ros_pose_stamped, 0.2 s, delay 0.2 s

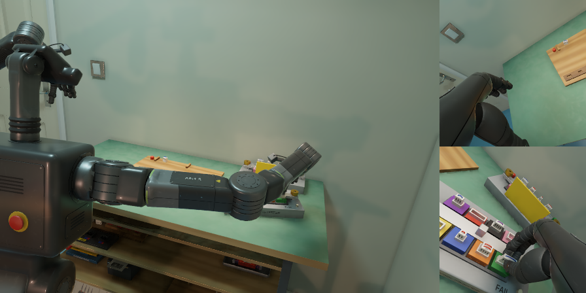R 451 -685 88, 5 4 -100, 99 16 6, 2, tips 15 39 124, 24 55 126, 5 56 124, -10 43 56, -22 42 51. L 385 125 361, 0 0 -100, -100 0 0, 96, tips 15 12 123, 21 -106 124, 4 -106 125, -13 -107 122, -28 -104 102. Base. Camera -558 -544 598, 93 10 -34, 14 -99 9
right_pose: {position: {x: 0.4509, y: -0.6850, z: 0.0878}, orientation: {x: 0.649, y: 0.760, z: 0.032, w: 0.005}}
right_gripper: {position: 0.0017}
right_thumb: {thumb_x: 0.0150, thumb_y: 0.0391, thumb_z: 0.1241}
right_index: {index_x: 0.0242, index_y: 0.0555, index_z: 0.1258}
right_middle: {middle_x: 0.0053, middle_y: 0.0562, middle_z: 0.1245}
right_ring: {ring_x: -0.0098, ring_y: 0.0430, ring_z: 0.0557}
right_little: {little_x: -0.0217, little_y: 0.0417, little_z: 0.0506}
left_pose: {position: {x: 0.3849, y: 0.1249, z: 0.3611}, orientation: {x: 0.707, y: -0.707, z: -0.002, w: 0.000}}
left_gripper: {position: 0.0960}
left_thumb: {thumb_x: 0.0151, thumb_y: 0.0120, thumb_z: 0.1231}
left_index: {index_x: 0.0211, index_y: -0.1057, index_z: 0.1242}
left_middle: {middle_x: 0.0040, middle_y: -0.1062, middle_z: 0.1253}
left_ring: {ring_x: -0.0125, ring_y: -0.1069, ring_z: 0.1215}
left_little: {little_x: -0.0281, little_y: -0.1044, little_z: 0.1022}
base: {forward: 0.0000, left: 0.0000, turn_left: 0.000}

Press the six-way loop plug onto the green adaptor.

right_pose: {position: {x: 0.4490, y: -0.6868, z: 0.0716}, orientation: {x: 0.648, y: 0.761, z: 0.033, w: 0.004}}
right_gripper: {position: 0.0000}
right_thumb: {thumb_x: 0.0181, thumb_y: 0.0622, thumb_z: 0.1151}
right_index: {index_x: 0.0212, index_y: 0.0436, index_z: 0.1208}
right_middle: {middle_x: 0.0058, middle_y: 0.0457, middle_z: 0.1201}
right_ring: {ring_x: -0.0102, ring_y: 0.0424, ring_z: 0.0559}
right_little: {little_x: -0.0210, little_y: 0.0409, little_z: 0.0512}
left_pose: {position: {x: 0.3843, y: 0.1251, z: 0.3613}, orientation: {x: 0.707, y: -0.707, z: -0.002, w: 0.000}}
base: {forward: 0.0001, left: 0.0001, turn_left: 0.000}
